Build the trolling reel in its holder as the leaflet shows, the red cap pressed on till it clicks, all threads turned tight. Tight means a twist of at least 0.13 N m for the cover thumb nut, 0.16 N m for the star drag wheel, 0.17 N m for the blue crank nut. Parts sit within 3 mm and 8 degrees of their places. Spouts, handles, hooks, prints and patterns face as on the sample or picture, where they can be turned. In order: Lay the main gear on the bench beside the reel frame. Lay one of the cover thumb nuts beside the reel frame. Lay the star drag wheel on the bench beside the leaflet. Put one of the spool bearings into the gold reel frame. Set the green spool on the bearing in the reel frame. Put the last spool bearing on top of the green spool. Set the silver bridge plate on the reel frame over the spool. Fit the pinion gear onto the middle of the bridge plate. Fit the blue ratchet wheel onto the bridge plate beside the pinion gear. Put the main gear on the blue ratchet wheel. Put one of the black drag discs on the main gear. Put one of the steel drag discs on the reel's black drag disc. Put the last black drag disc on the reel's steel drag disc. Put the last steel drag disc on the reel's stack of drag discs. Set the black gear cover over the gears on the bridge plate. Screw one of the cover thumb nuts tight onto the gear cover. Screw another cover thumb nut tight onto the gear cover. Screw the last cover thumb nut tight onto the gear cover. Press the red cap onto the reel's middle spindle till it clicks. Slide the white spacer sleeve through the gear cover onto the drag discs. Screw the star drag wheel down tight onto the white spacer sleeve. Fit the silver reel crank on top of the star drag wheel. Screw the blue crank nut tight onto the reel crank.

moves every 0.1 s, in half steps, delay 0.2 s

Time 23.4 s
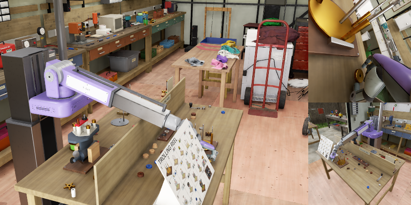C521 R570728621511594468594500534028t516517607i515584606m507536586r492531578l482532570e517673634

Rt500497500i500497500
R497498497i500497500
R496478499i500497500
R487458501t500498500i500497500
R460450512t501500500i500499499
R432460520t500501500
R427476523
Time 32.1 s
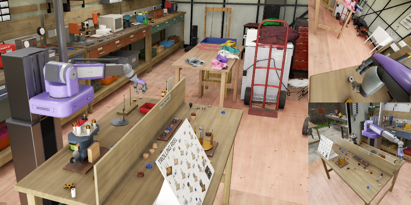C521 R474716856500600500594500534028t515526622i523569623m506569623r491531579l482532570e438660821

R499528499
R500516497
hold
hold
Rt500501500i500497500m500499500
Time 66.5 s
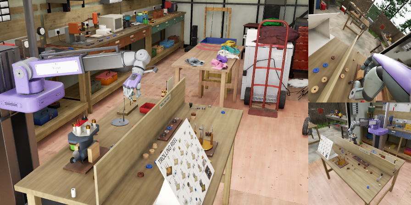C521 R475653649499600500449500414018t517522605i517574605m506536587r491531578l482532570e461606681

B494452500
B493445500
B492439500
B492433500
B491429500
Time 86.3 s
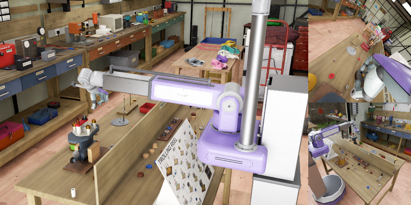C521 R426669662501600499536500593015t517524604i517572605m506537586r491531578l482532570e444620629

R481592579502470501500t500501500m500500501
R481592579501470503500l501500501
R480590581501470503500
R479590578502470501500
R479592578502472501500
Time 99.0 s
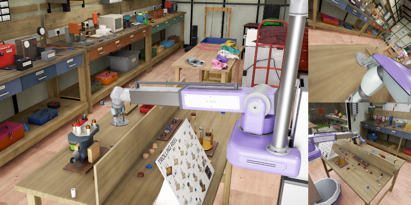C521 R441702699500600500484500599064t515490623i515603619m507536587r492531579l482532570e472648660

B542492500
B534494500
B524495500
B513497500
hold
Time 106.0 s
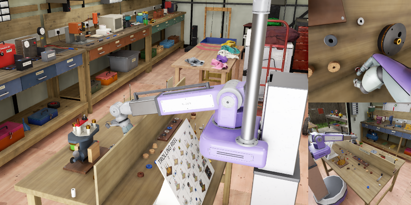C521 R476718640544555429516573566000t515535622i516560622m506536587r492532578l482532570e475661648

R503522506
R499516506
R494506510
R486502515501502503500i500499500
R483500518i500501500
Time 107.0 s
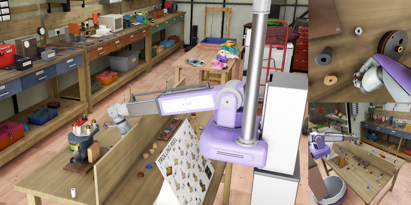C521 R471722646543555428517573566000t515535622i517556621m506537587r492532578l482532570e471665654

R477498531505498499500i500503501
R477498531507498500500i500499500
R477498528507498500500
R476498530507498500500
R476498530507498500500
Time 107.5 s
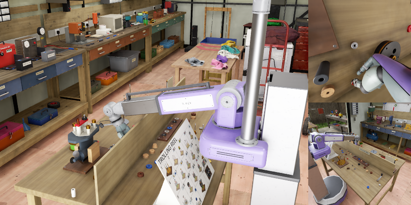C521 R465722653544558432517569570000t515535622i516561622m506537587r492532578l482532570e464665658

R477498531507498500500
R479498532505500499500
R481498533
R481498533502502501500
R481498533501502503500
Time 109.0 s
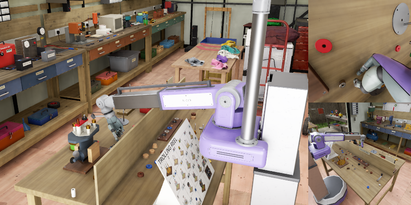C521 R448722675534564431519568571000t515535622i516560622m506537587r492532578l482532570e450664679

R478498526498512511500
R480496523499512509500
R490496513
R498498503
hold
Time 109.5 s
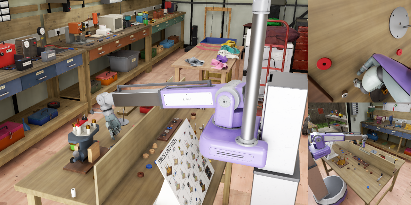C521 R441722682521564426521571568000t515535622i516560622m506537587r492532578l482532570e449664687

hold
R502480497502496501500
R503464495502490501500t500498500i500502500
R504460493505478503500t500494500i499505501
R504470489508468502500t500491500i499508501
R504480486510462503500t500492500i499507501
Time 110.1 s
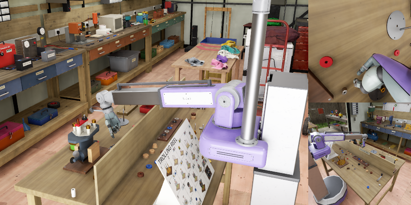C521 R441718682524565428517570569000t515534622i516561622m506537587r492532578l482532570e449661686

R503486488510460503500
R503490488510460506500i500502500
R503492488510460506500
R502494489508460507500
R501494491508460507500
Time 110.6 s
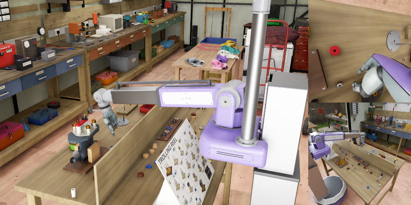C521 R442715679542572445491564576012t515526622i515569623m506537587r492532578l482532570e448655677

R501496491507462509500
R502498489507462509500
R502500489506460510500
R502500489506460510500
R502500492506462510500
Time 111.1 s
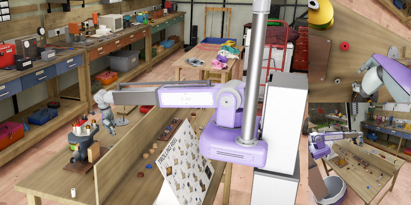C521 R442714678553577466462558572012t515526622i515569623m506537587r492532578l482532570e451654668

R502500492506462510500
R501502491503460511500
R501502491501460510500
R501504491500460512500
R502504492500460512500
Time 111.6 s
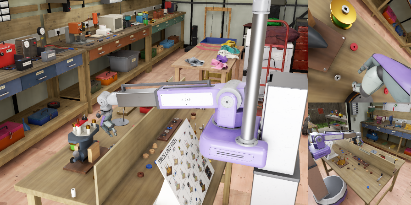C521 R442715676554583487435551556012t515526622i515569623m506537587r492532578l482532570e457654661

R502502492500462512500
R504502493500462512500
R504500493497462512500
R505500491496460511500
R505500491496460511500
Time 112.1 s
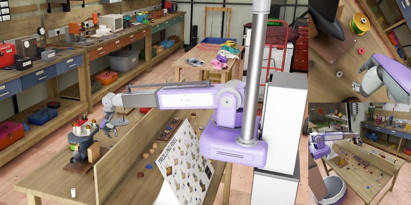C521 R441716675549587503417545533012t515526622i515569623m506537587r492532578l482532570e464654658

R506500490496460511500
R506498490494462510500
R506496490495462509500
R506494490493462508500
R509492489493460508500
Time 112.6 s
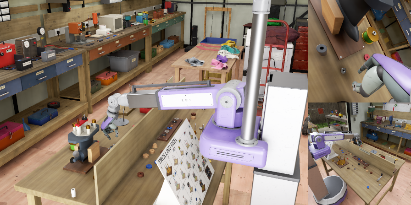C521 R442717673537592515407537501012t515526622i515569623m506537587r492532578l482532570e471655658

R510492487490460508500
R511492486490460508500
R511490486491460507500
R512486484491462507500
R513484482490462506500
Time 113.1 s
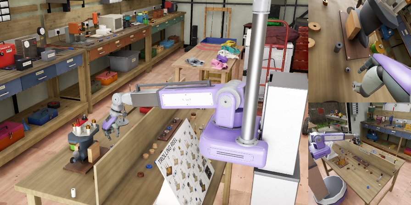C521 R443716670525595520410530468012t515526622i515569623m506537587r492532578l482532570e476654661

R516482481489462503500
R517482480489460503500
R519480476489460503500
R521482475489460503500
R524486475488462500500
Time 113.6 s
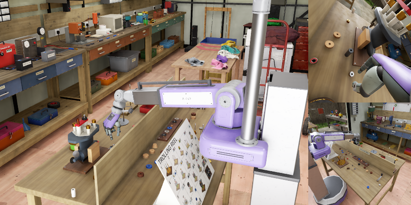C521 R446712665513597518428522435012t515526622i515569623m506537587r492532578l482532570e478652664

R527490474488462500500
R529494475489460498500
R533498475489460498500
R536502475488460497500
R538504476488462497500
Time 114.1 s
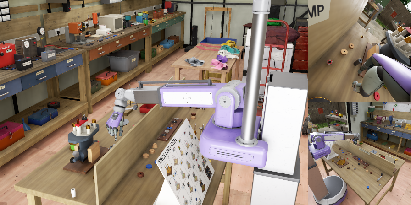C521 R452709658507599513454515413012t515526622i515569623m506537587r492532578l482532570e479651665

R539508474489462496500
R541512473491462495500
R543516474491460495500
R545518475490460494500
R544518473490462494500
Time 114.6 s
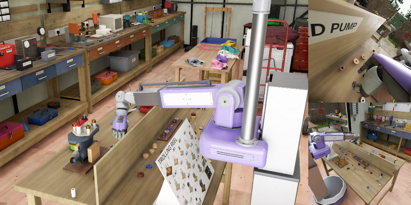C521 R461711651506600507485507401012t515526622i515569623m506537587r492532578l482532570e480654664

R543520474492466493500
R538518478494470494500
R523510488496482495500
hold
hold
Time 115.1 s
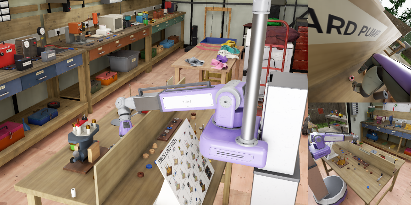C521 R471716645509600502515501401012t515526622i515569623m506537587r492532578l482532570e480660660

R502500501500500500500
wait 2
R503512499
R504526498
R505532496
R504528498
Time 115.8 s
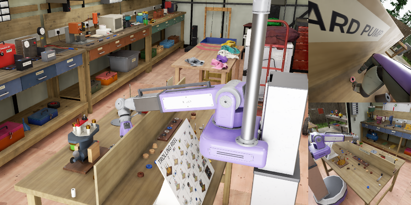C521 R472716645510599502516500401012t515526622i515569623m506537587r492532578l482532570e480661660

R503524499
R502522501
hold
R502504501
hold
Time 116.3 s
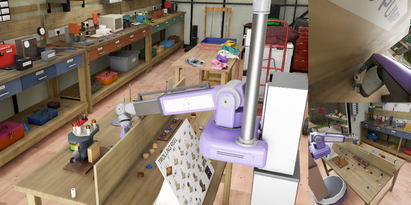C521 R472724645510599502516500401012t515526622i515569623m506537587r492532578l482532570e480667659

Rt500503500i500495499
R503502499t500507500i501493499
Rt500510500
Rt500511500i501494499
Rt501502499i500503500m500500499
Rt501502498i500501500m500499497r500499497l501500498
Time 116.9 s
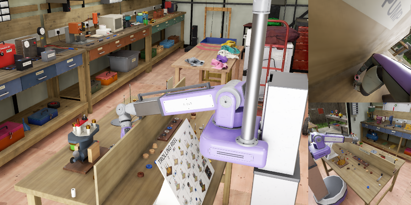C521 R472725645510599502516501401004t515530622i516563622m506537587r492532578l482532570e480667659

Rt501503498i500499500m500498496r500499496l501499497
Rm500498496r500499496l502499496
Rm500498496r500499496l501499496
Ri500499500m500499496r500499496
Rr500499496
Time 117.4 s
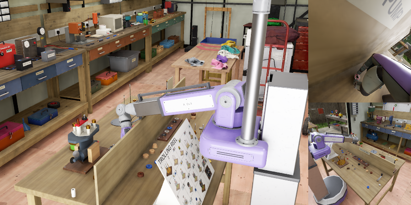C521 R472725645510599502516500401002t515532621i516563622m506534582r492531574l483531566e480667659

R499500502m500500497
R494500510t500504500i500497500l501501499
R485498521499500502500
R476498532500500504500i500496499
R470498538500500504500i501495499
R468498542500500504500t500503499
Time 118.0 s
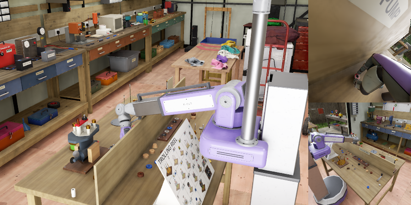C521 R471725647510600502516500401000t515534621i515564622m506534578r492530571l483531563e479667661

R468498542500500504500
R468498542500500504500
R471498541500500504500
R471498541499500506500
R473500542499502506500
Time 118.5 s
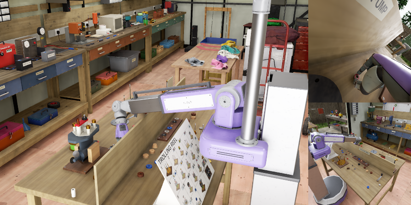C521 R463725656506600501516500401001t515533622i516563622m506534578r492530571l483531563e472667670

R474500545500504504500
R475498546501506503500
R475498546501508503500
R476500544500508504500
R477500542500508504500
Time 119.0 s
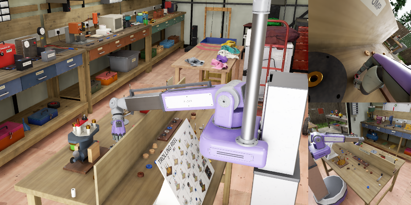C521 R456725666503600500515500401000t515533621i516563622m506534578r492530571l483531563e467668681

R479500539501506503500
R487500525501504503500
hold
hold
hold
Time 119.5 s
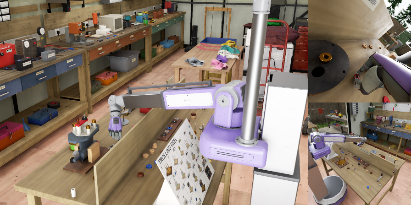C521 R450725677500600500508500400000t515534621i516563622m506534578r492530571l483531563e464668690

Rt500502500i500498500
Rt501500500i500501500r500500499
Rt500499500r500500499
Rr500500501
Rt500498500i500501500r500500501
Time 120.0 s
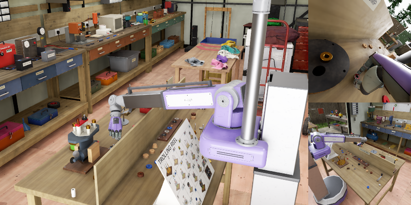C521 R450725677500600500508500400001t515533621i516564623m506534578r492530571l483531563e464668690

Rt500497500r499500500
Rt500496500i500502499r500500499
R500498500i500501500
Rt500496501
Ri500499500
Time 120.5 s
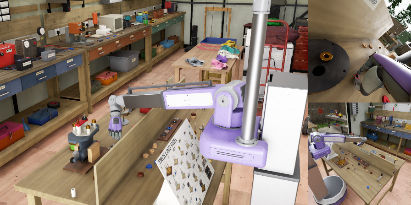C521 R450725677500600500508500400003t515532621i516566623m506534578r492530572l483532563e464668690

Rm500500501r500500501l500500501
hold
Ri500499500
hold
Rt501499500r500500499
R502496501
R502484501
R503472499t500498500i500501500m500501502r500500501l500500502
R503476499i500503500m500501505r499501503l500500504
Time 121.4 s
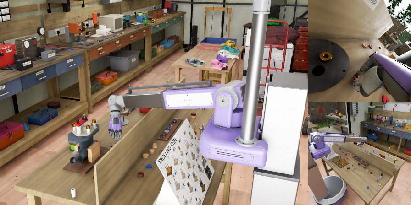C521 R450725677500600500508500400006t515528621i516565623m506534579r492530572l483531564e464668690

Ri499504500m500502506l500500504
R500496500t500499500r499501503l500500504
Rm500501503r500501502l500501502
Ri500501500r500500502l500501502
Rr500500501l500501502
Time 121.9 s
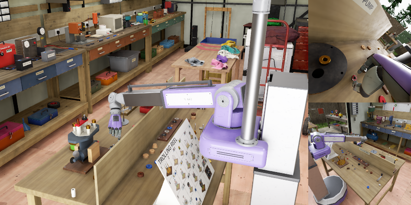C521 R450721677500600500508500400010t515527621i515568623m506536585r491531576l482531567e464665690

Rt500499501m500500501
Rt500495502i500506501
Rt499485503i499517500
Rt500475502i500527498l500500501
Rt500474499i500528495
Rt501477498
hold
